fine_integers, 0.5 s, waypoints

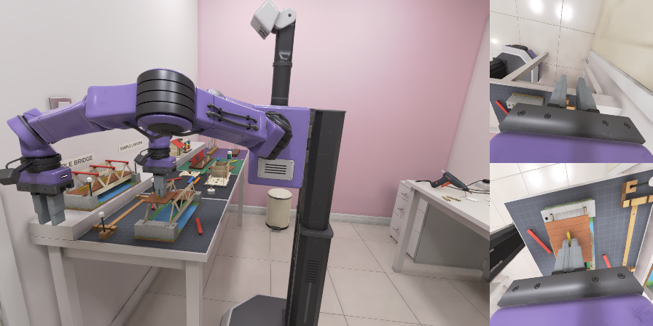R 418 164 143, 0 0 -100, 100 5 0, 3. L 560 420 162, 0 0 -100, 100 5 0, 21. Base. Camera 47 855 449, 13 -96 -25, -99 -14 5
41834,16401,14286,-21647,-22743,61,312,55967,42005,16181,21670,22733,8,2113,0,0,0

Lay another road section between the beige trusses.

41898,16272,12804,-21656,-22750,36,12,55958,41987,16187,21672,22733,6,2113,1,0,0
